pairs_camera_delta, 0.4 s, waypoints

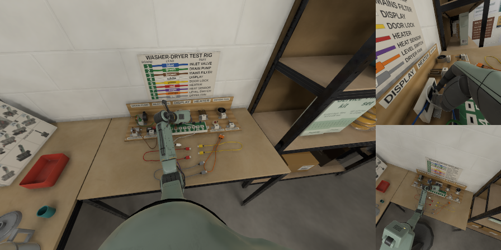R -35 -75 927, -5 -4 100, 100 -5 5, 2, tips 19 42 148, 21 72 149, 9 54 76, -14 52 68. Base. Head -17 46. Camera 1516, 0 -70 -72

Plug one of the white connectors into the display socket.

position x=+0 y=+7 z=+6 grip=-2 thumb thumb_x=+1 thumb_y=+8 thumb_z=-2 index index_x=+2 index_y=-10 index_z=-3 middle middle_x=+0 middle_y=+0 middle_z=+0 ring ring_x=+0 ring_y=+0 ring_z=-1 | base forward=+0 left=+0 turn_left=+0.0
